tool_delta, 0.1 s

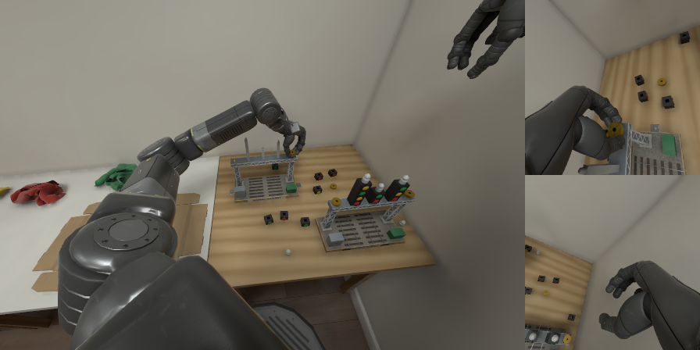R 362 114 362, 0 100 -1, 18 1 98, 33, tips 15 23 124, 23 71 126, 6 71 125, -10 40 66, -22 39 59. L 91 415 503, 0 100 -1, -82 -1 -57, 17, tips 15 -28 125, 24 -59 125, 6 -61 125, -10 -43 56, -22 -42 50. Base. Head 40 43. Camera 587, -3 73 69, 100 5 0

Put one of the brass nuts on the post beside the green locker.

R500500500500500500501t500499500i499500500m500500500r500500500l500500500 L500501500500500500486t501497499i500501500m500501499r500500500l501501500 B500500500 E499500
